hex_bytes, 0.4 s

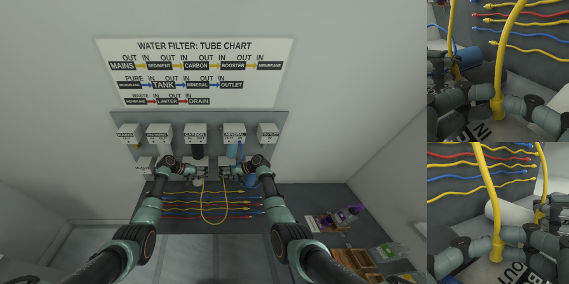R 48 665 475, -73 66 17, -68 -72 -13, 6, tips 0 -13 130, 12 9 130, -12 10 132. L -48 667 476, 73 66 19, -68 73 8, 6, tips 0 12 129, 12 -10 130, -12 -12 131. Base. Head 0 41. Camera 861, 0 66 76, 100 0 0

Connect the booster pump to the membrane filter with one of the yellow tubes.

7497F28188007FB7FBFFF8008008008008008008008008007438038198007FB805FEE8008008008008008008008008007F6801800800800
